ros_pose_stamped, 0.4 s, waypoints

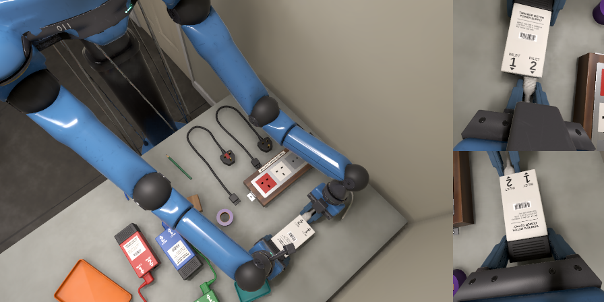R 686 63 828, -1 49 -87, 100 2 0, 74. L 665 217 823, 1 -49 -87, -100 -2 0, 24. Base. Camera 665 -52 1752, -35 19 -92, 59 81 -6
right_pose: {position: {x: 0.6855, y: 0.0628, z: 0.8280}, orientation: {x: -0.675, y: -0.692, z: -0.179, w: 0.183}}
right_gripper: {position: 0.0740}
left_pose: {position: {x: 0.6649, y: 0.2170, z: 0.8229}, orientation: {x: 0.691, y: -0.677, z: 0.181, w: 0.180}}
left_gripper: {position: 0.0242}
base: {forward: 0.0000, left: 0.0000, turn_left: 0.000}

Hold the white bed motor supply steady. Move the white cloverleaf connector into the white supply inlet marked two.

right_pose: {position: {x: 0.6851, y: 0.0621, z: 0.8275}, orientation: {x: -0.676, y: -0.691, z: -0.181, w: 0.185}}
right_gripper: {position: 0.0642}
left_pose: {position: {x: 0.6645, y: 0.2207, z: 0.8223}, orientation: {x: 0.690, y: -0.676, z: 0.185, w: 0.181}}
left_gripper: {position: 0.0000}
base: {forward: 0.0000, left: 0.0001, turn_left: 0.000}
